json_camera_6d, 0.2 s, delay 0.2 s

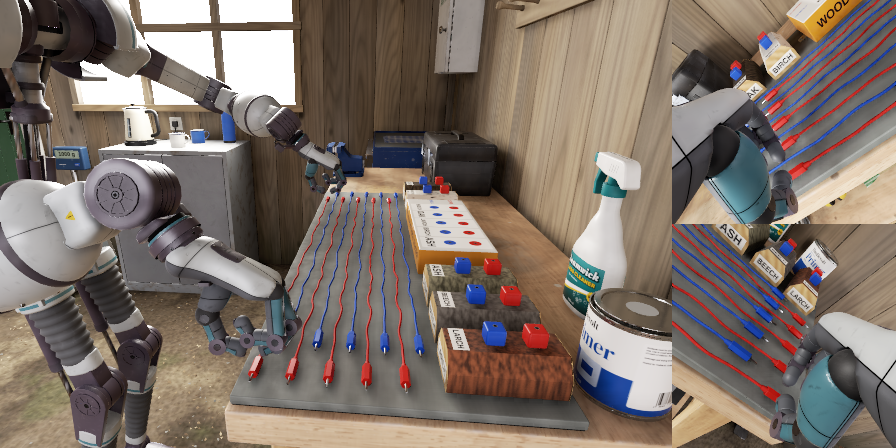R -109 174 524, 5 98 17, 99 -4 -10, 3, tips 24 41 133, 27 75 135, 8 54 93. L -26 -100 1296, 9 88 48, -99 3 12, 3, tips 24 -41 133, 27 -75 135, 8 -55 93. Base. Camera 377, 0 -94 -33
{"right": {"position": [-0.109, 0.174, 0.524], "rotation": [0.096, -0.172, 0.980, 0.994, -0.036, -0.104], "gripper": 0.003, "thumb": [0.024, 0.041, 0.133], "index": [0.027, 0.075, 0.135], "middle": [0.008, 0.054, 0.093]}, "left": {"position": [-0.026, -0.100, 1.296], "rotation": [-0.090, 0.483, -0.871, -0.992, 0.033, 0.121], "gripper": 0.003, "thumb": [0.024, -0.041, 0.133], "index": [0.027, -0.075, 0.135], "middle": [0.008, -0.055, 0.093]}, "base": [0.000, 0.000, 0.000]}

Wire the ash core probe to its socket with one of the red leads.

{"right": {"position": [-0.107, 0.195, 0.536], "rotation": [0.096, -0.194, 0.976, 0.994, -0.033, -0.105], "gripper": 0.003, "thumb": [0.024, 0.041, 0.133], "index": [0.027, 0.075, 0.135], "middle": [0.008, 0.054, 0.092]}, "left": {"position": [-0.025, -0.074, 1.298], "rotation": [-0.090, 0.460, -0.883, -0.992, 0.038, 0.121], "gripper": 0.003, "thumb": [0.024, -0.041, 0.133], "index": [0.027, -0.075, 0.135], "middle": [0.008, -0.055, 0.093]}, "base": [0.000, 0.000, 0.000]}
